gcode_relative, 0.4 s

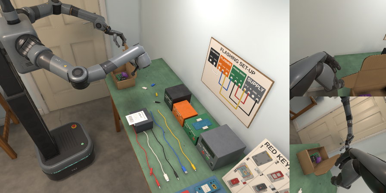R 617 -329 238, 41 32 -85, -17 95 28, 33, tips 17 22 124, 26 71 125, 6 72 124, -15 71 121. L 687 24 209, 0 -57 -82, -100 1 -1, 30, tips 17 -23 124, 26 -70 125, 6 -70 124, -15 -70 121. Base. Camera 73 -1282 990, 39 62 -68, 84 -54 0

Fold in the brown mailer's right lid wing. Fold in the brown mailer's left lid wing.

T1 G91 G1 X4.0 Y5.6 Z-16.3 A-4.5 B-8.9 C13.3 S33.1
